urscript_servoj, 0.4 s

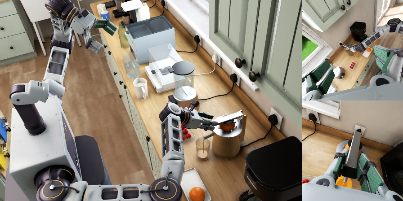R joints 84 24 -89 96 -148 74 80, 720 0 226, 81 0 -58, 0 -100 0, 34. L joints 122 64 -52 117 -66 94 25, 371 191 665, 61 -47 -64, -66 -75 -8, 112. Torso joints 441. Camera 266 -882 1257, 16 73 -66, 94 -32 -12
servoj([1.4730, 0.4222, -1.5597, 1.6690, -2.5914, 1.2938, 1.3974]) # right
rq_move(177) # right
servoj([2.1270, 1.1186, -0.9066, 2.0427, -1.1461, 1.6325, 0.4442]) # left
rq_move(0) # left
set_torso([0.441])

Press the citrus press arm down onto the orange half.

servoj([1.4659, 0.4206, -1.5661, 1.6625, -2.5908, 1.2891, 1.3984]) # right
rq_move(199) # right
servoj([2.1265, 1.1171, -0.9076, 2.0408, -1.1474, 1.6325, 0.4434]) # left
